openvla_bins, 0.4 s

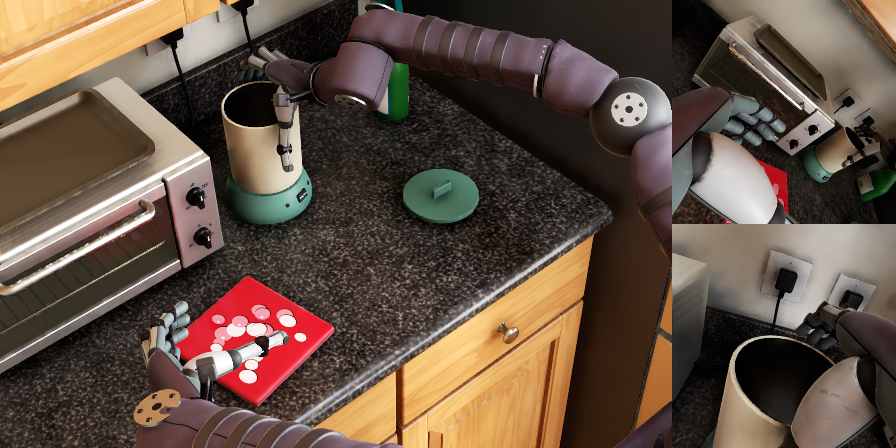R -112 -148 1689, -39 59 71, -41 -80 44, 114, tips 16 -48 121, 21 134 123, 3 134 123, -12 134 119, -31 133 101. L -122 116 1268, 46 -44 77, 89 17 -43, 114, tips 15 24 137, 21 -109 141, 4 -109 141, -13 -110 136, -28 -111 118. Camera 1223, -4 -71 -70

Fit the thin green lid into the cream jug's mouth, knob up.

135 116 102 128 128 128 255 128 128 128 128 128 128 128 128 128 128 128 128 128 128 128 128 128 128 128 128 128 255 128 128 128 128 128 128 128 128 128 128 128 128 128 128 128
